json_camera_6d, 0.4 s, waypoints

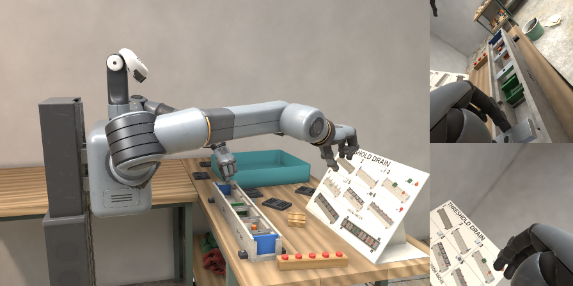R 319 43 909, 37 78 50, 67 -60 44, 31, tips 17 23 124, 26 71 124, 6 70 124, -13 40 66. L 52 151 1465, 21 95 22, -40 -13 91, 8, tips 16 -30 124, 25 -63 125, 6 -45 66, -13 -43 58. Base. Camera 565, 0 -98 -21
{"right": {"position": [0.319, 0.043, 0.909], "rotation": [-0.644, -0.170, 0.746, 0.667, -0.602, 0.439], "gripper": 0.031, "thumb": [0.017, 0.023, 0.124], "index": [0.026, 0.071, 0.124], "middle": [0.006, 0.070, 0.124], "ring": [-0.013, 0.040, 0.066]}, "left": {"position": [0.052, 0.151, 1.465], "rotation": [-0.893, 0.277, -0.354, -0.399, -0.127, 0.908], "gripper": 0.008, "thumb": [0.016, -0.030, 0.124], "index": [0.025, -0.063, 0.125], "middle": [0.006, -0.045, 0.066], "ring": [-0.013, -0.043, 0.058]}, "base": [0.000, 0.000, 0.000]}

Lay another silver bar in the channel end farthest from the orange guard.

{"right": {"position": [0.319, 0.043, 0.909], "rotation": [-0.644, -0.170, 0.746, 0.667, -0.602, 0.439], "gripper": 0.031, "thumb": [0.017, 0.023, 0.124], "index": [0.025, 0.070, 0.124], "middle": [0.006, 0.071, 0.124], "ring": [-0.013, 0.040, 0.066]}, "left": {"position": [0.052, 0.154, 1.467], "rotation": [-0.881, 0.278, -0.383, -0.423, -0.096, 0.901], "gripper": 0.000, "thumb": [0.018, -0.037, 0.122], "index": [0.024, -0.057, 0.123], "middle": [0.006, -0.045, 0.066], "ring": [-0.014, -0.042, 0.058]}, "base": [0.000, 0.000, 0.000]}
